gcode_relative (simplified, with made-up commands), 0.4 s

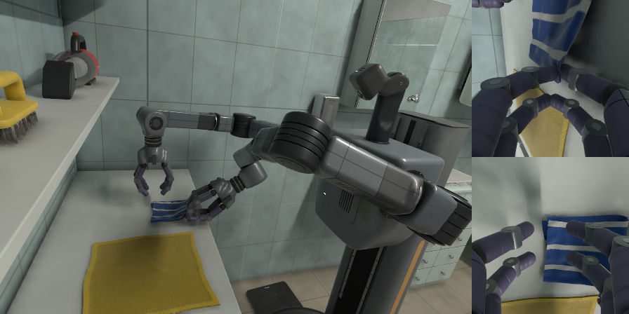R 648 -373 937, -3 0 -100, -100 0 3, 39, tips 22 -29 176, 22 29 176, -22 30 176, -22 -30 176. L 531 -240 907, 83 -2 -55, -55 -3 -83, 0, tips 22 17 178, 22 1 171, -22 -5 177, -22 7 177. Camera 690 588 1445, -32 -88 -35, -95 30 11

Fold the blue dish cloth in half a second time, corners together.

T1 G91 G1 X-7.4 Y26.8 Z-8.9 A0.2 B1.0 C0.0 S11.9
T1 M100 (thumb) 0.0 5.8 0.0
T1 M100 (index) 0.0 -6.0 0.1
T1 M100 (middle) 0.0 -5.8 0.1
T1 M100 (ring) 0.0 4.9 0.1
T2 G91 G1 X0.1 Y0.1 Z0.0
